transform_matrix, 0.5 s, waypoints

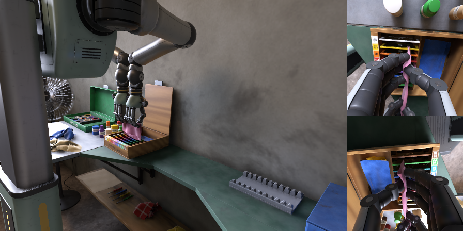R 399 95 147, 0 1 -100, -100 9 0, 0, tips 0 -8 142, 23 7 145, 0 8 146, -23 5 145. L 408 210 144, -1 0 -100, 100 -9 -1, 0, tips 0 7 144, 23 -1 145, 0 -10 148, -23 -1 145. Base. Camera -291 -731 454, 74 63 -24, 65 -76 2
right matrix: -0.087 -0.996 0.003 0.399 -0.996 0.087 0.008 0.095 -0.008 -0.002 -1.000 0.147; gripper: 0.000; thumb: 0.000 -0.008 0.142; index: 0.023 0.007 0.145; middle: 0.000 0.008 0.146; ring: -0.023 0.005 0.145
left matrix: 0.091 0.996 -0.008 0.408 0.996 -0.091 -0.001 0.210 -0.002 -0.008 -1.000 0.144; gripper: 0.000; thumb: 0.000 0.007 0.144; index: 0.023 -0.001 0.145; middle: 0.000 -0.010 0.148; ring: -0.023 -0.001 0.145
base: 0.000 0.000 0.000

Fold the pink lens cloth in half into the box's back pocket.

right matrix: -0.087 -0.996 0.001 0.412 -0.996 0.087 0.006 0.094 -0.006 0.000 -1.000 0.117; thumb: 0.000 -0.006 0.141; index: 0.023 0.008 0.145; middle: 0.000 0.004 0.145
left matrix: 0.092 0.996 -0.001 0.421 0.996 -0.092 0.005 0.208 0.005 -0.001 -1.000 0.115; gripper: 0.001; thumb: 0.000 0.002 0.142; index: 0.023 -0.002 0.145; middle: 0.000 -0.001 0.144
